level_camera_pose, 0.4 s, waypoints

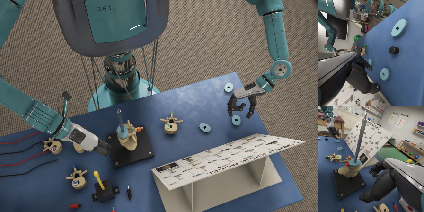R -183 1003 422, 20 94 26, 80 0 -61, 65, tips 15 7 124, 24 87 125, 7 87 125. L 315 1097 575, -6 84 -54, 99 0 -11, 32, tips 15 -14 124, 15 -79 125, 6 -43 74. Base. Camera 1151, 1 87 48, 100 -1 0
R454751355520594526580500439065t500500500i500500500m500500500 L579774394494584446599500489032t500500500i500500500m500500500 B500500500

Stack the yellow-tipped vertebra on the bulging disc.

R432772365531594514541500409065m500499500 L579774394495584446599500489032
